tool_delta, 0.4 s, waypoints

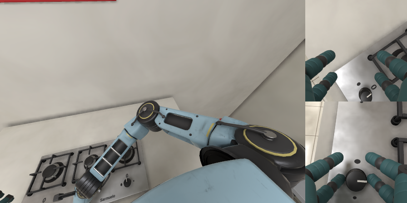R -323 626 -7, -52 84 -18, -32 0 95, 29, tips 19 -25 130, 19 21 130, -19 24 131, -19 -25 130. L -573 535 -46, -47 87 18, 36 0 93, 58, tips 19 37 131, 19 -37 131, -19 -37 131, -19 37 131. Base. Camera 670, 0 74 68, 100 0 0

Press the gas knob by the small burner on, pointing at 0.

R510496483500500500528t500488501i500516502m500513500r500487501 L500500500500500500501t500500500i500500500m500499500r500500500 B500500500
